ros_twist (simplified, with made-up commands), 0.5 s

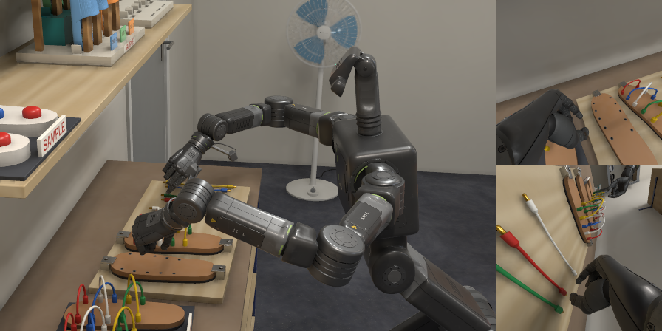R 578 -197 66, 57 -9 -82, 22 97 4, 9, tips 15 29 124, 15 64 125, 6 43 75, -10 40 66, -22 39 59. L 585 321 152, -7 -47 -88, -99 15 0, 10, tips 15 -29 124, 15 -64 126, 6 -44 74, -10 -40 66, -21 -39 60. Base. Camera 469 1746 911, -6 -93 -37, -100 5 3

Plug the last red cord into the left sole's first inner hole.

right_twist: {linear: {x: 0.007, y: -0.013, z: -0.009}, angular: {x: -0.09, y: -0.06, z: 0.11}}
right_gripper: {position: 0.009}
right_thumb: {thumb_x: 0.000, thumb_y: 0.000, thumb_z: 0.000}
right_index: {index_x: 0.000, index_y: 0.000, index_z: 0.000}
right_middle: {middle_x: 0.000, middle_y: 0.000, middle_z: 0.000}
right_ring: {ring_x: 0.000, ring_y: 0.000, ring_z: 0.000}
right_little: {little_x: 0.000, little_y: 0.000, little_z: 0.000}
left_twist: {linear: {x: 0.001, y: 0.000, z: -0.001}, angular: {x: 0.00, y: 0.00, z: 0.00}}
left_gripper: {position: 0.010}
left_thumb: {thumb_x: 0.000, thumb_y: 0.000, thumb_z: 0.000}
left_index: {index_x: 0.000, index_y: 0.000, index_z: 0.000}
left_middle: {middle_x: 0.000, middle_y: 0.000, middle_z: 0.000}
left_ring: {ring_x: 0.000, ring_y: 0.000, ring_z: 0.000}
left_little: {little_x: 0.000, little_y: 0.000, little_z: 0.000}
cmd_vel: {linear: {x: 0.000, y: 0.000}, angular: {z: 0.000}}
